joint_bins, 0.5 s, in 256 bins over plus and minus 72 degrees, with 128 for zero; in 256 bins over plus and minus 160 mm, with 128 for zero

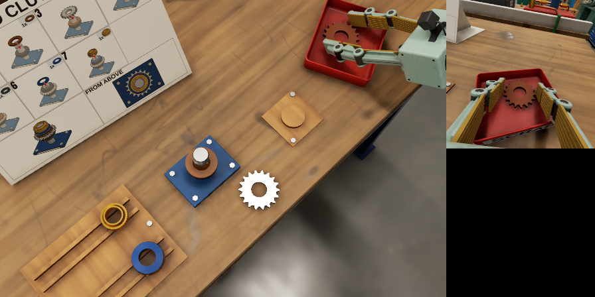R joints 30 56 99 125 38 24, 1002 -361 35, 81 11 -57, 13 -99 0, 77. Torso joints 167. Camera 753 228 930, 25 -24 -94, -68 -74 1

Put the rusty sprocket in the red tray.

128 128 128 128 128 127 126 128
